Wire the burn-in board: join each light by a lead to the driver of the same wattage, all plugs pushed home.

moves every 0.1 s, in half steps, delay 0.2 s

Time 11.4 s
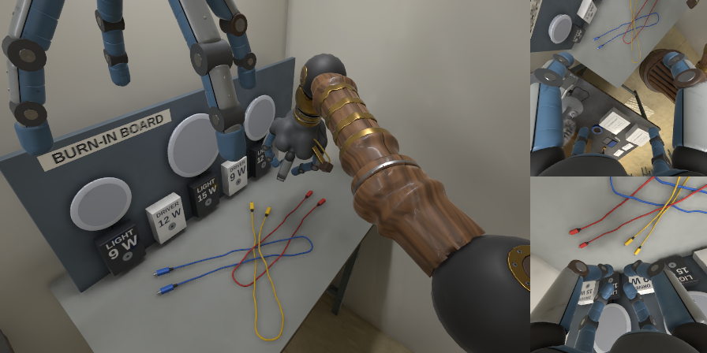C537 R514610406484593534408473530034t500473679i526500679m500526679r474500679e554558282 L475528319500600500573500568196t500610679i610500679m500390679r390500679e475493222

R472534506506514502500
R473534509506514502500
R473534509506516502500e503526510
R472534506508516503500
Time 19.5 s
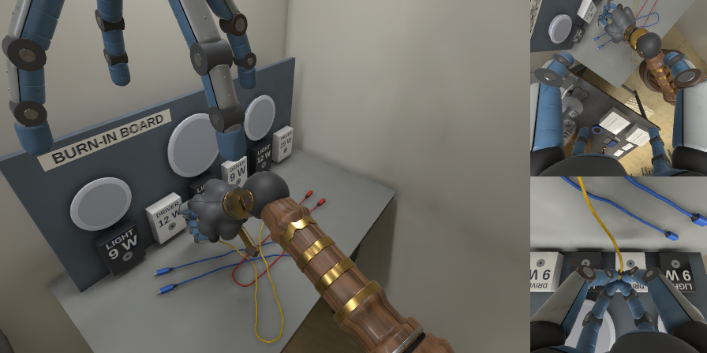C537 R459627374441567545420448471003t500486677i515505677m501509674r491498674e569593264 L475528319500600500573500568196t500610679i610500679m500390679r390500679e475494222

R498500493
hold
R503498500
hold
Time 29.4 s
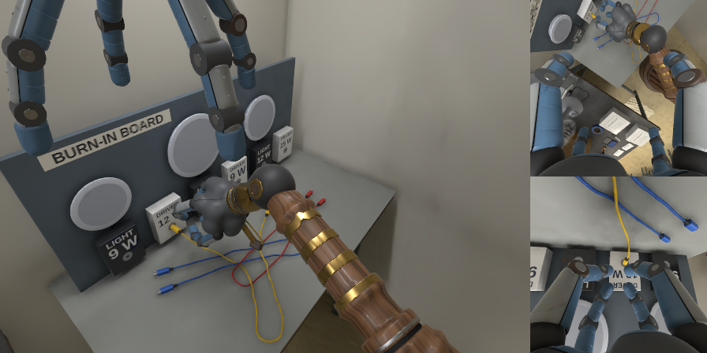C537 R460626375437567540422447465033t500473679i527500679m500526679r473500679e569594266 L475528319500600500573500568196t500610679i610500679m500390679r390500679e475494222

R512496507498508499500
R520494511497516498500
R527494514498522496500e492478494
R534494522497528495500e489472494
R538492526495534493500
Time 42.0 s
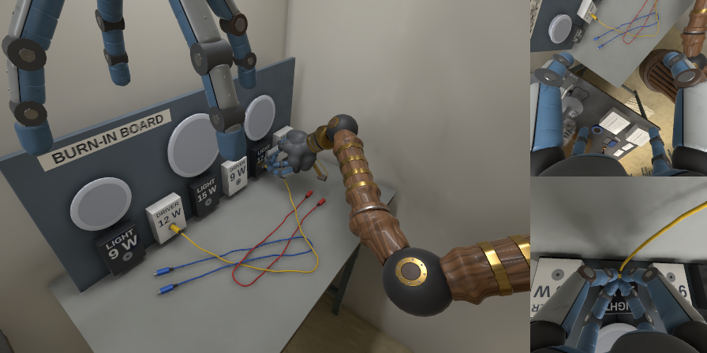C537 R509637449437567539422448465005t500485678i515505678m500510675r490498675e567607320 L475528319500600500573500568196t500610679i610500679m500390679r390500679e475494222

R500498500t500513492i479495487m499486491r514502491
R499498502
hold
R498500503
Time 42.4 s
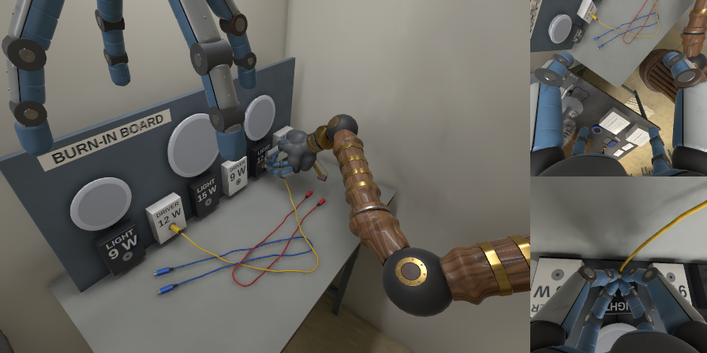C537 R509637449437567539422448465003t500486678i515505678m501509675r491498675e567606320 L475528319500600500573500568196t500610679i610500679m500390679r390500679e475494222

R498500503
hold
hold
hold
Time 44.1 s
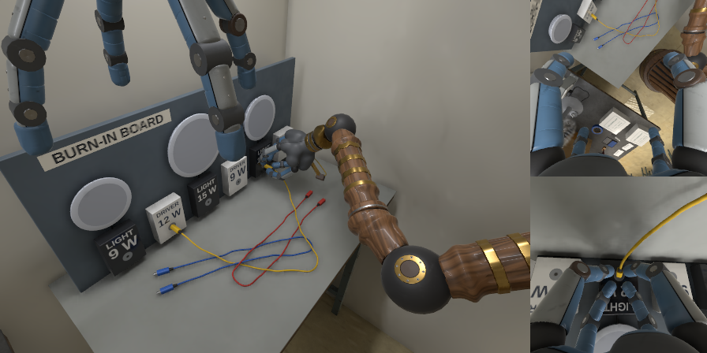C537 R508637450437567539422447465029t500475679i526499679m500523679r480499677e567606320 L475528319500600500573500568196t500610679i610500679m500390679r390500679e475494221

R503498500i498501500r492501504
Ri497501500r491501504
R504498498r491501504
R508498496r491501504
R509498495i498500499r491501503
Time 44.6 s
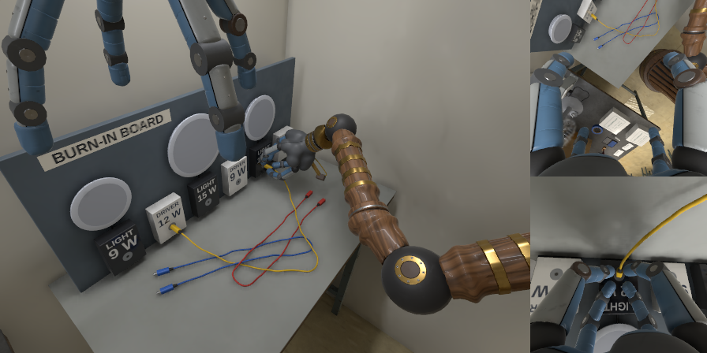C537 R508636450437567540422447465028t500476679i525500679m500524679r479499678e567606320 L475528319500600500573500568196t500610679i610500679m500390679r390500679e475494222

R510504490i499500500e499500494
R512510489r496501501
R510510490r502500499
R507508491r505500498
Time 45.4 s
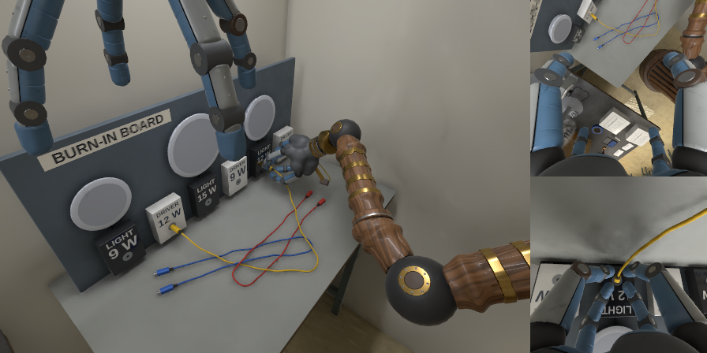C537 R511639447437567540422447465028t500476679i524500679m500524679r475500679e568609317 L475528319500600500573500568196t500610679i610500679m500390679r390500679e475494221

Rr510500500
Rt500505500i494500500m500494500r506500500
Rt500506499i494500499m500494499r506500499
Rt500501499i497500499m500498499
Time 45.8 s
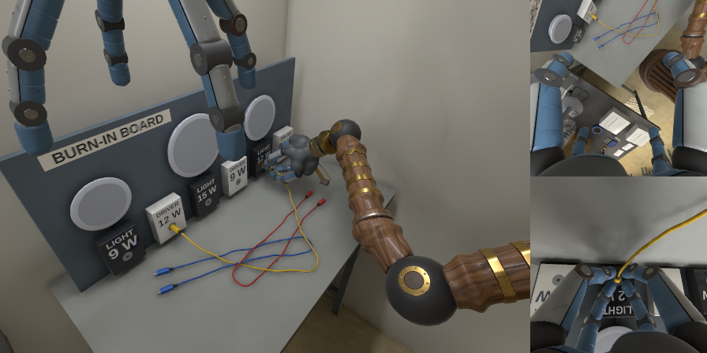C537 R511639447437567540422447465019t500481679i518500680m500519679r483500679e568609317 L475528319500600500573500568196t500610679i610500679m500390679r390500679e475494221

Rt500505498i492500496m500493496r509500496
Rt500510495i484500491m500486492r516500491
Rt500515492i477500486m500480488r522500486
hold
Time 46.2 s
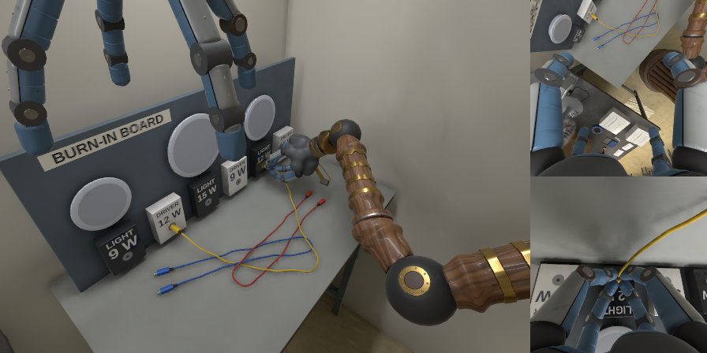C537 R511639447437567540422447465007t500486678i515501678m500512676r486501678e568609317 L475528319500600500573500568196t500610679i610500679m500390679r390500679e475494221

Ri479499487
R500502500
R498500503
R496498505
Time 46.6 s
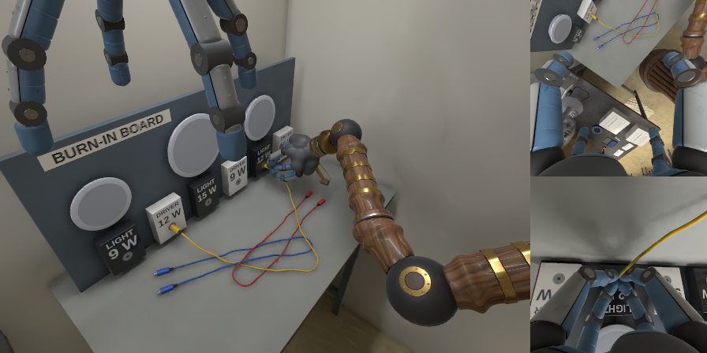C537 R511638447437566540423447465004t500487677i513502678m500510675r488500677e568609317 L475528319500600500573500568196t500610679i610500679m500390679r390500679e475494222

R494500508
R491500508
R487500510
R486500512
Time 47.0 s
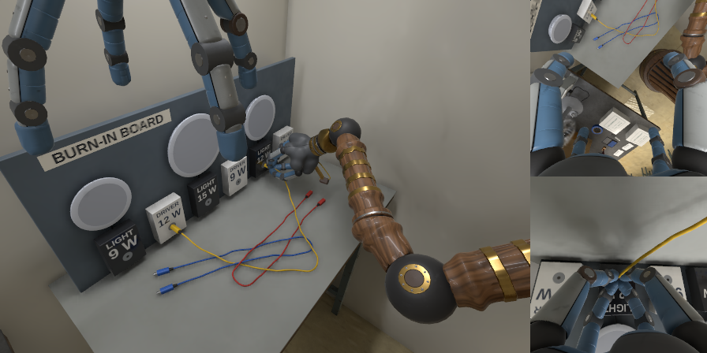C537 R510638447437567540422447465004t500487677i513501678m501510675r489499677e568608318 L475528319500600500573500568196t500610679i610500679m500390679r390500679e475494222

R484502513
R486502512
hold
hold
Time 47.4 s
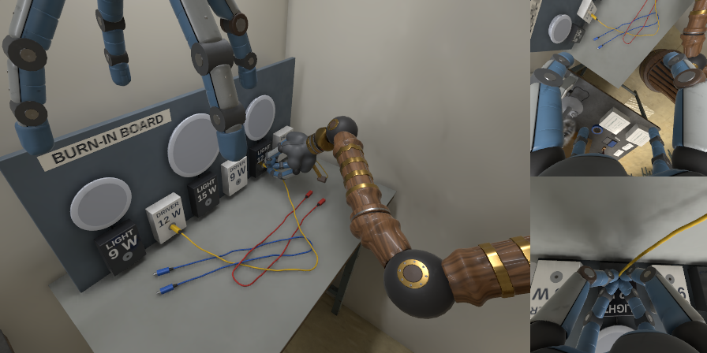C537 R509638449437567539422448465002t500487677i515501678m502508674r492497675e567607319 L475528319500600500573500568196t500610679i610500679m500390679r390500679e475494222

hold
R498502503t500510494i481499488m498489494r513503492
R500502500t500504498i490499494m498497499r504503498
R501502498t500492500i505498499m498512503r488503502
R501500498t500494502i504498501m498510505r490503504
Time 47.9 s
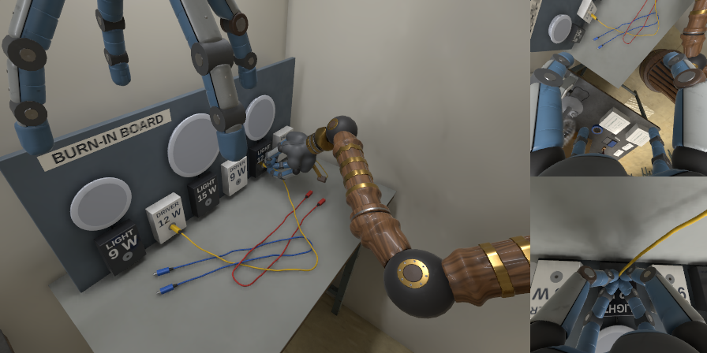C537 R509638448437567539422448465002t500487677i515502678m502509674r492497675e568608319 L475528319500600500573500568196t500610679i610500679m500390679r390500679e475494222

R503498500t500489502i510498501m499514504r486502503
R507492498t500490501i511499501m500511502r489500502e496492502
R509486495t500494500i508500500e494490501
R511482493i504500500
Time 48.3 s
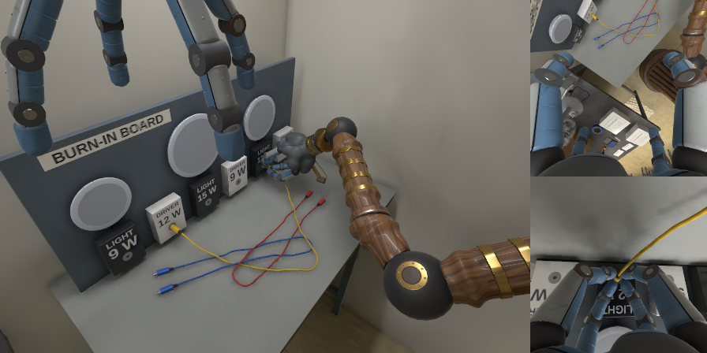C537 R509638448437567539422448465024t500477679i521500679m500521678r480500678e567607318 L475528319500600500573500568196t500610679i610500679m500390679r390500679e475494221

R512474492
R514464486
R512460472
R510462459e492490468
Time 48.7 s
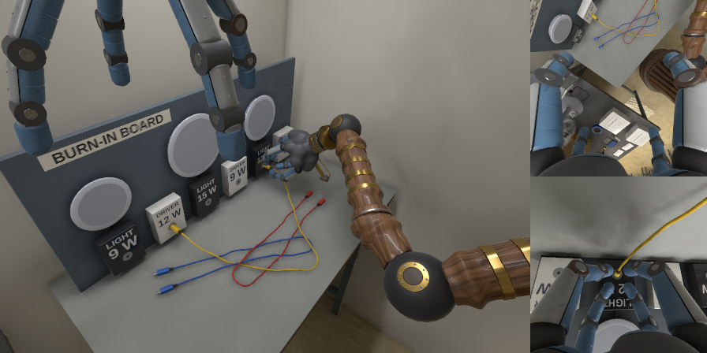C537 R511633446437567540422447465034t500473679i527500679m500527679r474500679e567606317 L475528319500600500573500568196t500610679i610500679m500390679r390500679e475494221

R506470461
R502480468
R502492484
hold
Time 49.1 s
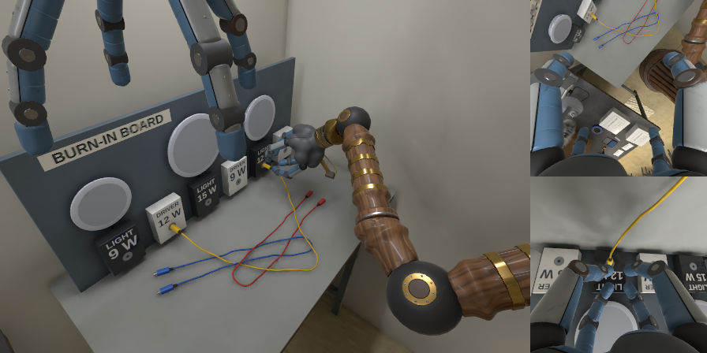C537 R512626439437567540422447465034t500473679i527500679m500527679r474500679e566605310 L475528319500600500573500568196t500610679i610500679m500390679r390500679e475494221

hold
hold
R496498489498498499500
R485496478498494499500
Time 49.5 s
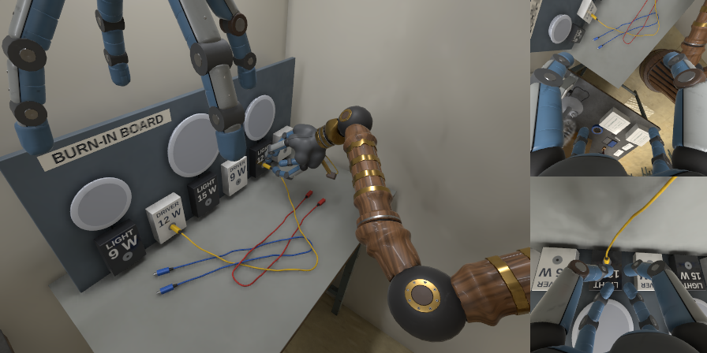C537 R512626437437567540422447465034t500473679i527500679m500527679r474500679e566605309 L475528319500600500573500568196t500610679i610500679m500390679r390500679e475494222

R470494464498488496500e496492492
R457494448497482495500e493488489
R444494432498476493500e493488487
R437494425496474492500e491486485
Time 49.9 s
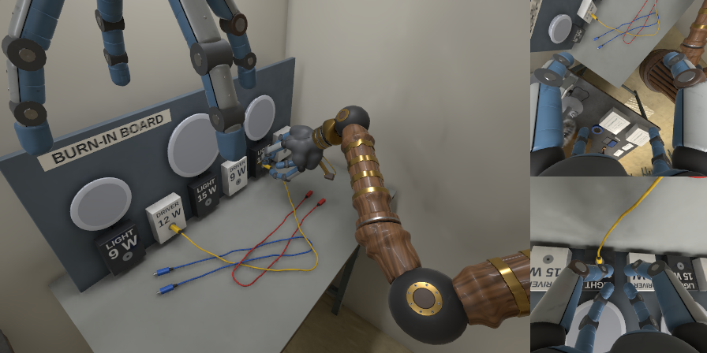C537 R507625431436569534424449461034t500473679i527500679m500527679r474500679e565604307 L475528319500600500573500568196t500610679i610500679m500390679r390500679e475493221

R436492420496472492500e492484488
R434492419496472492500e492482488
R436494420496472492500e492482491
R433494421496472492500e489480494
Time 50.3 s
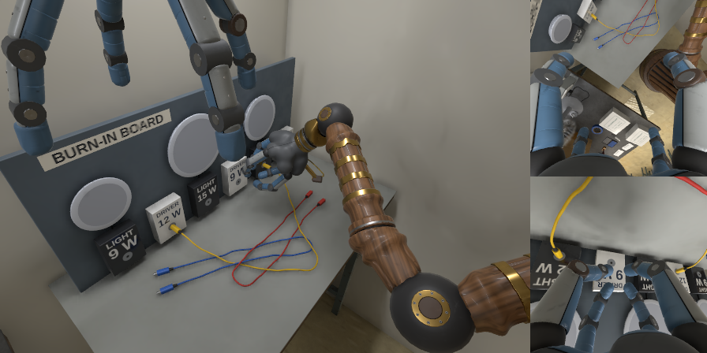C537 R493624414435573520430452447034t500473679i527500679m500527679r474500679e564601303 L475528319500600500573500568196t500610679i610500679m500390679r390500679e475493222

R433498421497472490500e491482495
R436502420499472492500e491482495
R436510420499472492500e492484497
R434514422499474492500e493486502
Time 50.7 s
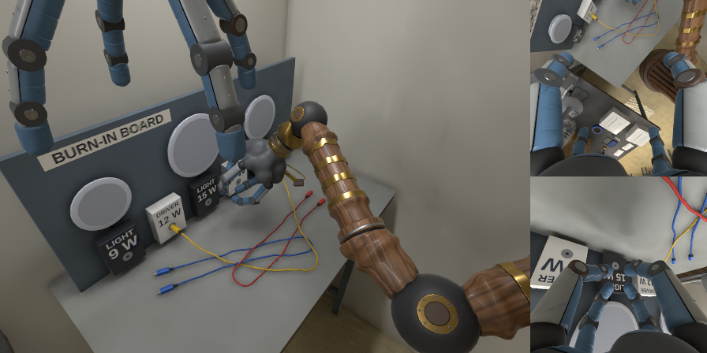C537 R477624396438578505439456434034t500473679i527500679m500527679r474500679e562597300 L475528319500600500573500568196t500610679i610500679m500390679r390500679e475493222

R436514423501474493500e492484504
R437516422501474493500e491480505
R436516420501474493500e488478511
R436516423501474493500e488476516
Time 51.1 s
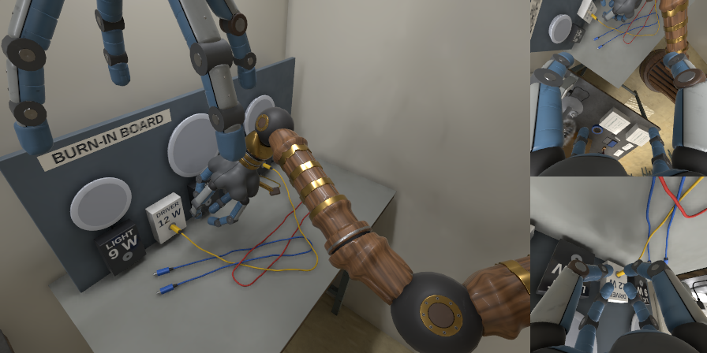C537 R462628378444583493451460423034t500473679i527500679m500527679r474500679e560594300 L475528319500600500573500568196t500610679i610500679m500390679r390500679e475493222

R442514431502476494500e488476518
R452510441501480496500e488474518
R468506459501486498500
R482502475500492500500
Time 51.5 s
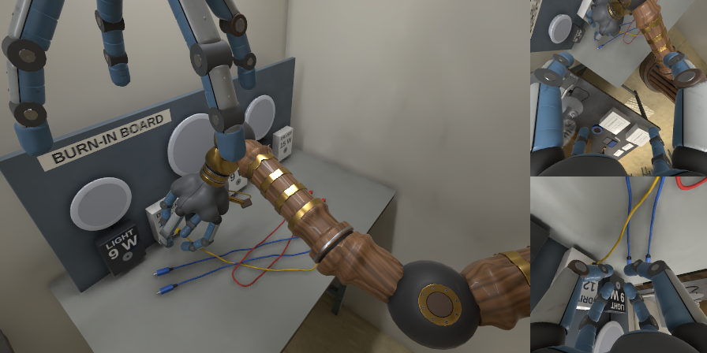C537 R448632361452586484464464414034t500473679i527500679m500527679r474500679e558589302 L475528319500600500573500568196t500610679i610500679m500390679r390500679e475493222

R494500488500496500500
hold
hold
hold
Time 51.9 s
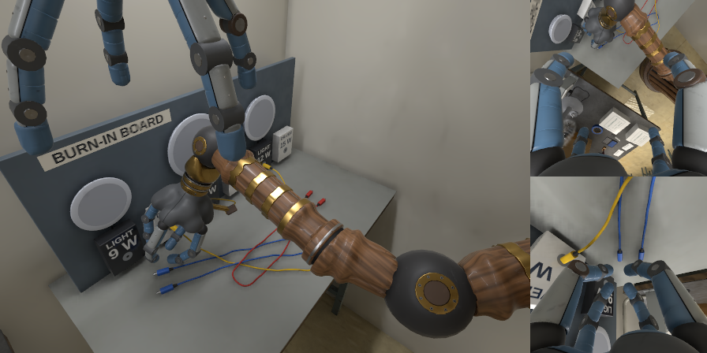C537 R444633356454587482468465412034t500473679i527500679m500527679r474500679e557587303 L475528319500600500573500568196t500610679i610500679m500390679r390500679e475493222

hold
R503504500498500506500
R500510500496500512500
R500518500493500518500
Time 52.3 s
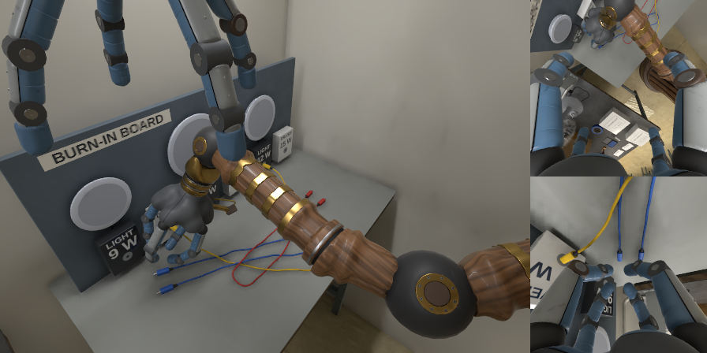C537 R444634356452586481469464412034t500473679i527500679m500527679r474500679e557588302 L475528319500600500573500568196t500610679i610500679m500390679r390500679e475494222

R500524497490498525500
R501532498488500528500
R500532500489500527500e517532495
R500528500493500522500e511522499
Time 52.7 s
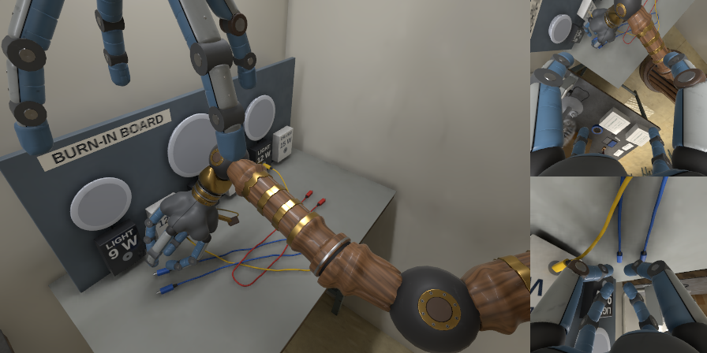C537 R443639356439575476476453415034t500473679i527500679m500527679r474500679e561596300 L475528319500600500573500568196t500610679i610500679m500390679r390500679e475494222

R501524498494500513500
R504524498498500506500
R503520500
R503514500
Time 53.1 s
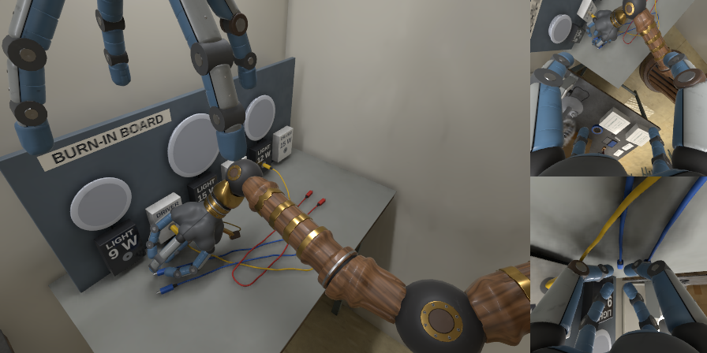C537 R443644356431567473482448416033t500474679i527500679m500527679r474500679e563600299 L475528319500600500573500568196t500610679i610500679m500390679r390500679e475493222

R503508500497500500500
hold
Rt500498501i500500501
hold
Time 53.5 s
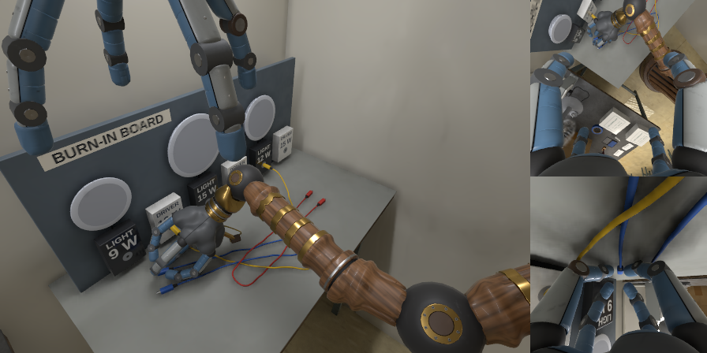C537 R443646356431567473482448417033t500475678i526500678m500527679r474500679e564601299 L475528319500600500573500568196t500610679i610500679m500390679r390500679e475493222

hold
R503506500t500504500i496500500m500495500r506500500
R506508499t500510500i490500500m500489500r511500500
Rt500510501i489499500m500488500r512500500
R506504499t500502499i495499498m500495498r505500497
R506504499t500508496i486498493m500487493r514500493
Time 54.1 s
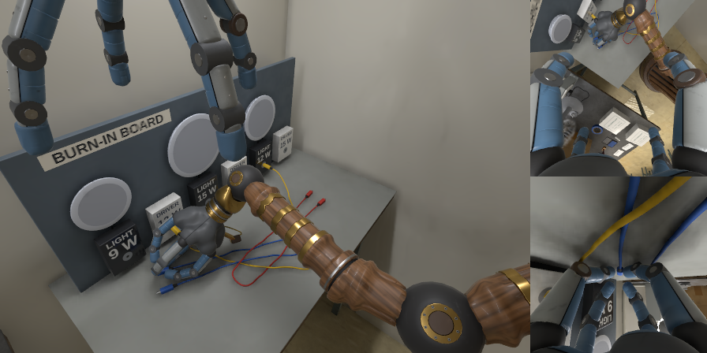C537 R443647356431567473482448417020t500482679i520502679m500521679r480500679e564601299 L475528319500600500573500568196t500610679i610500679m500390679r390500679e475493222

R506504499t500514492i478497488m500481489r520500489
R506504499t500515493i477497488m500482490r519500490
R504502501m499486492r514501492
R504502501
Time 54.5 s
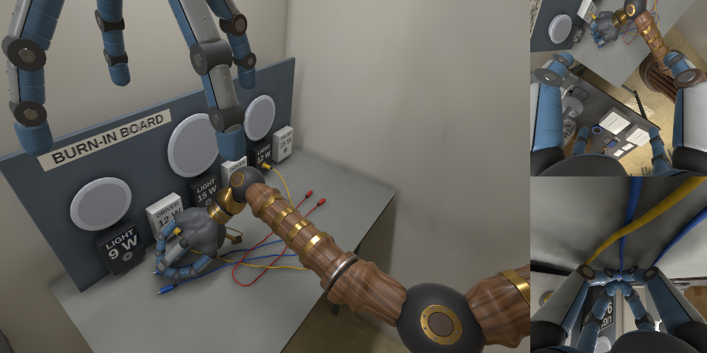C537 R443647356431567473482447417004t500486677i516505678m501510675r492499675e564602299 L475528319500600500573500568196t500610679i610500679m500390679r390500679e475493222

hold
hold
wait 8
R504500498t500510494i482496489m499490493r510501493
R504498498t500501497i494496494m499500498r499501498
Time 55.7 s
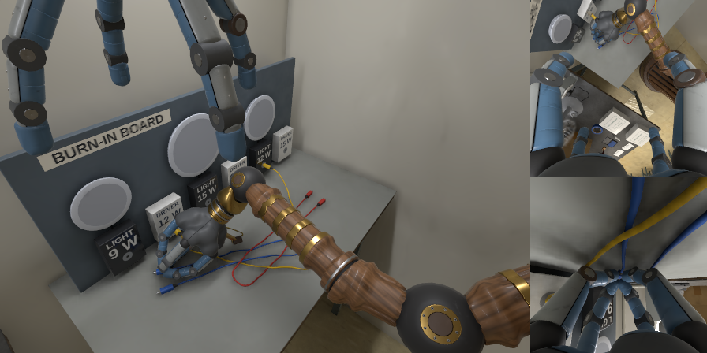C537 R444648356431567473482447417003t500487678i515506678m501509675r492499675e564602299 L475528319500600500573500568196t500610679i610500679m500390679r390500679e475493222

Rt500491500i507496499m499513502r486501502
R503498500t500487501i511496501m499517504r482501504
Rt500487502i512495502
Rt500488503i510495502
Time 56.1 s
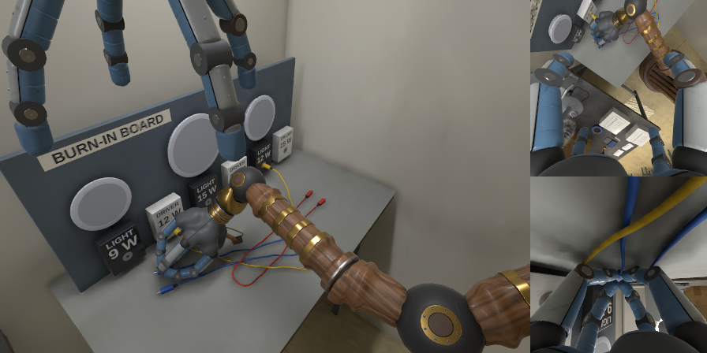C537 R444647356431567472482447417018t500481676i520504677m500519676r481499676e564602299 L475528319500600500573500568196t500610679i610500679m500390679r390500679e475493222

R503500502t500489504i509495502
R503496502t500490504i508495503
R503488502501500498500t500493503i505497502m500499500r501500500
R504480501502500494500t500501500i497499499m500494498r506500498
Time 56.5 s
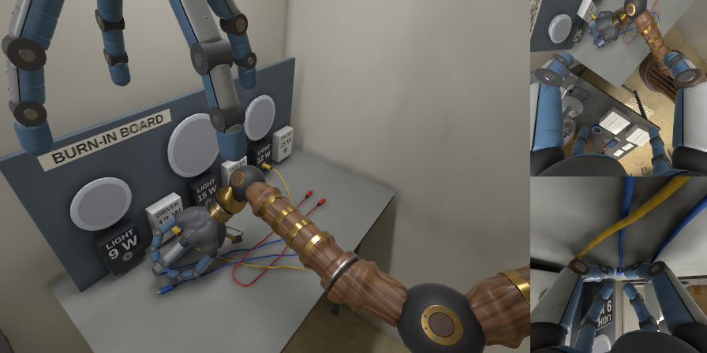C537 R444646356431567472482447417033t500474677i526500678m500527678r473500679e564601299 L475528319500600500573500568196t500610679i610500679m500390679r390500679e475493222

R504470501503500490500t500508497i488501495m500489495r512500495
R503462500507500485500t500513494i483501492m500486492r515500492e481464508
R500458497509500479500t500499501i503501502m500505502r495500502
R501460496510498475500t500494504
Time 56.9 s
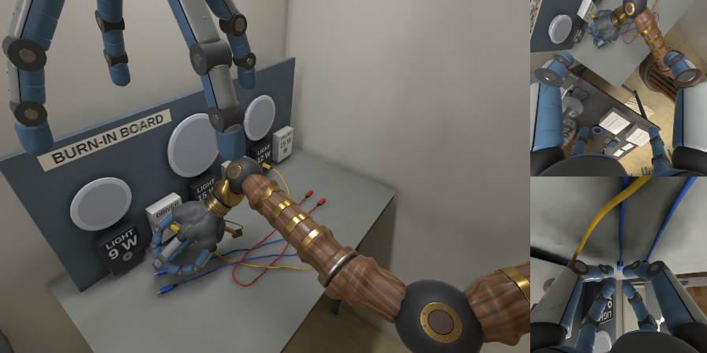C537 R444641356436572475478451416018t500479676i518500674m500517674r484500674e562597299 L475528319500600500573500568196t500610679i610500679m500390679r390500679e475493222

R501468498510500475500t500493504
R501474498509500479500
R501480498507500485500
R503486500505500491500
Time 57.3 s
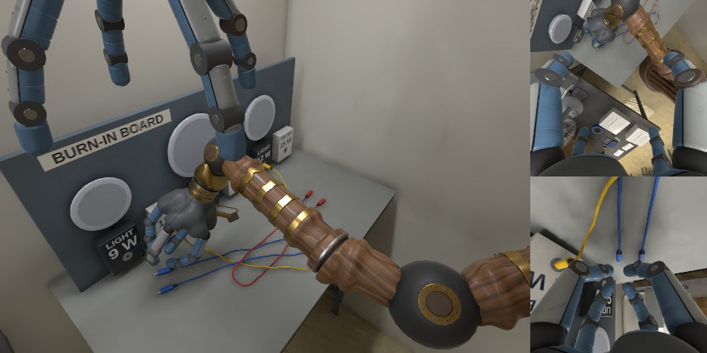C537 R444635356450584480471462412033t500473679i526500679m500526678r474500679e558589302 L475528319500600500573500568196t500610679i610500679m500390679r390500679e475493222

hold
hold
hold
hold
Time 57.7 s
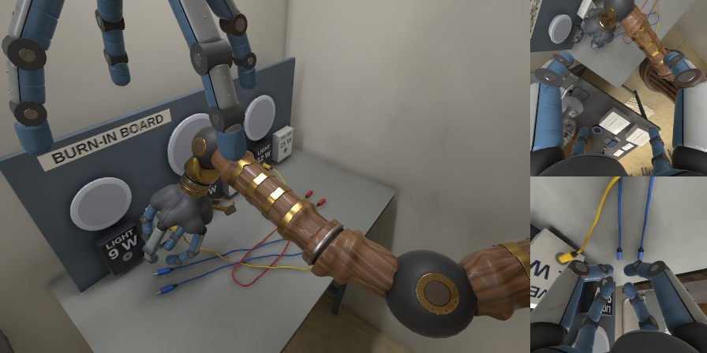C537 R444633356453587482469465412034t500473679i527500679m500526678r474500679e557587303 L475528319500600500573500568196t500610679i610500679m500390679r390500679e475493222

hold
R503502500498500503500
R503508500495500509500
R503518500492502519500
R503526500490502525500
R503532500489502530500e518538484
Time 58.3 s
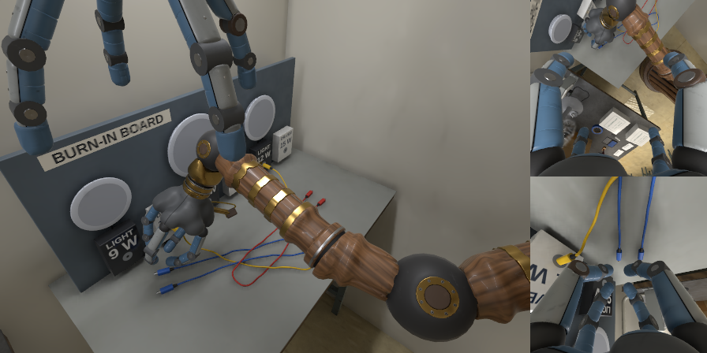C537 R444635356447582479471460413034t500473679i527500679m500526678r474500679e559591301 L475528319500600500573500568196t500610679i610500679m500390679r390500679e475493222

R502532501490502528500
R502530501493504522500
R502524501494502513500
R503520500498500506500
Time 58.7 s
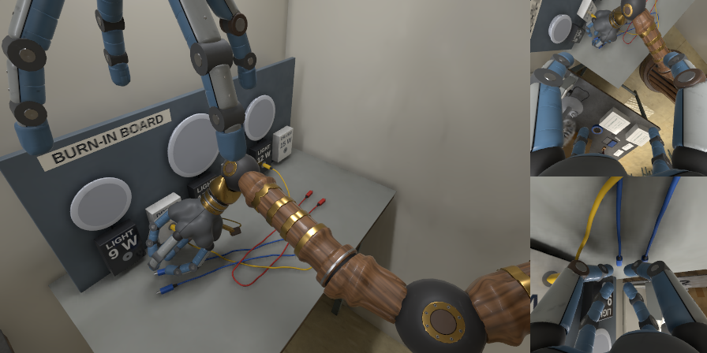C537 R443642356432569475479449417034t500473679i527500679m500526678r474500679e563599298 L475528319500600500573500568196t500610679i610500679m500390679r390500679e475493222

R504514501
R504510498
R503506500
hold
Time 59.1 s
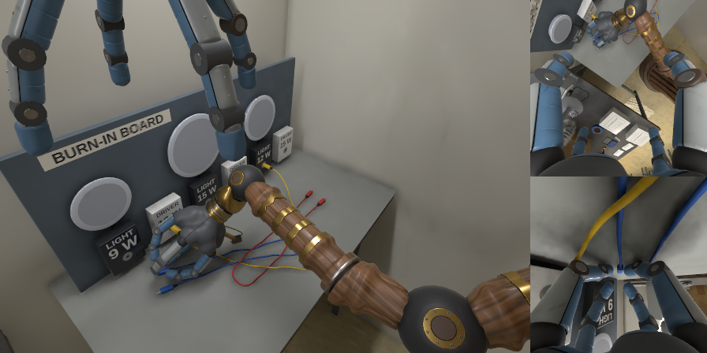C537 R443646356430567474480448417033t500474679i527500679m500526678r474500679e564601298 L475528319500600500573500568196t500610679i610500679m500390679r390500679e475493222

hold
R503506500t500502500i498499500m500498500r503500500
R506508499t500508500i492499500m500493500r508500500
R506508499t500511501i489499501m500489501r512500500
R504506501t500502500i498499500m500497499r503500499
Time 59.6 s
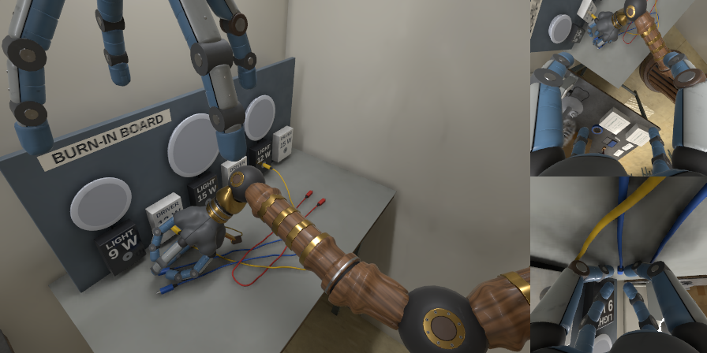C537 R443646356430567474480448417029t500477678i524501678m500526679r475500679e564602298 L475528319500600500573500568196t500610679i610500679m500390679r390500679e475493222

R504504501t500505497i491498496m500490495r510500495
R506504499t500511494i482497490m500482491r518500491
R507504501t500515493i478497488m500479489r521500489
R506504499m500485492
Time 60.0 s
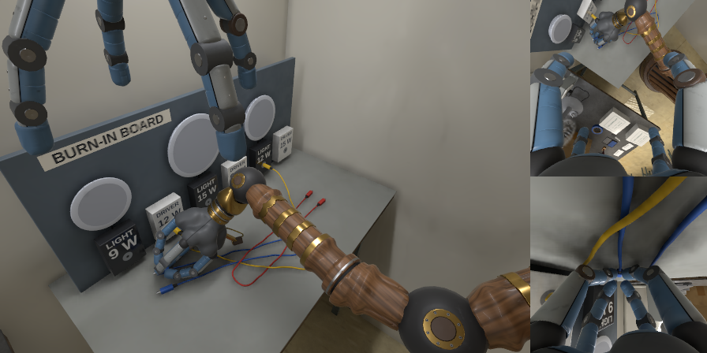C537 R444647356430567474480448417012t500484677i518503678m500515676r486500676e565602298 L475528319500600500573500568196t500610679i610500679m500390679r390500679e475493222

hold
hold
hold
hold
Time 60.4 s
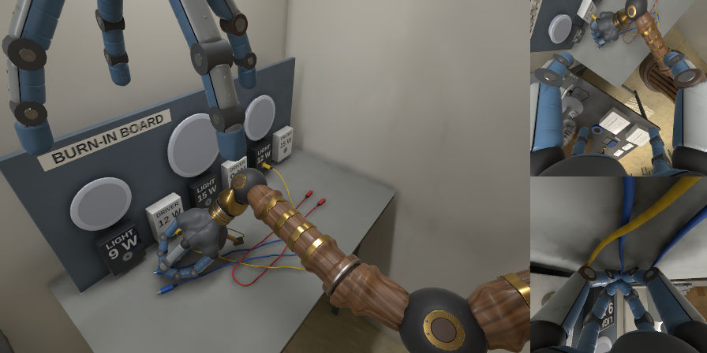C537 R444648356430567475480448417003t500487677i516506677m501509675r491499675e565603298 L475528319500600500573500568196t500610679i610500679m500390679r390500679e475493222

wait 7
R504496498t500512493i480494488m499487492r514501491
R506488499
R508476503e492486501
R509464507t500508495i486494493m499493496r508502495
R516454515500504500500t500504498i491494496m499498499r503502499
